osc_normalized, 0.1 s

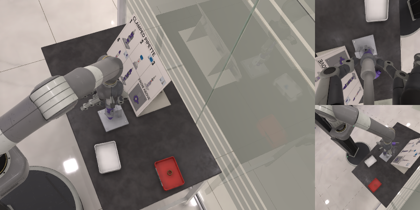R 593 -24 177, 0 0 -100, -81 59 0, 53, tips 0 -39 176, 30 124 157, 0 37 178, -30 125 157. Camera 128 -599 1555, 39 27 -88, 72 -69 11

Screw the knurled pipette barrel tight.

[0.000, 0.000, 0.000, -0.001, 0.000, 0.228, 0.30, 0.000, 0.000, 0.000, 0.000, 0.000, 0.000, 0.000, 0.000, 0.000, 0.000, 0.000, 0.000]
